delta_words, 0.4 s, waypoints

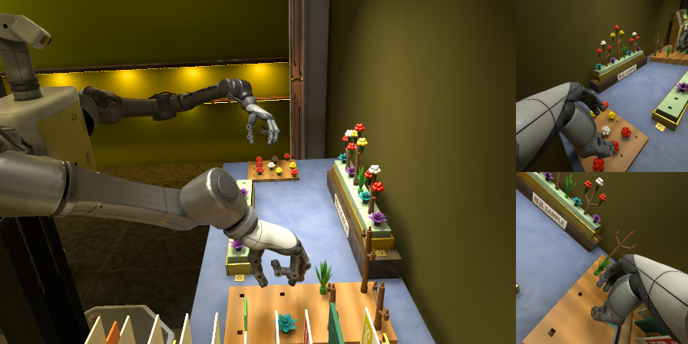R 15 491 564, 0 100 0, 99 0 14, 39, tips 14 23 134, 26 78 135, 7 78 135, -11 44 71. L -12 474 1295, -9 90 -42, -91 9 40, 62, tips 12 -12 134, 25 -89 136, 7 -90 135, -11 -44 71. Base. Camera 586, -2 42 91, 100 5 0

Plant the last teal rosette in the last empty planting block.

R right 14 down 12 near 68 tipaway 0 open 1t500500500i500500500m500500500r500500500 L right 0 open 1t500500500r500500500 B500500500
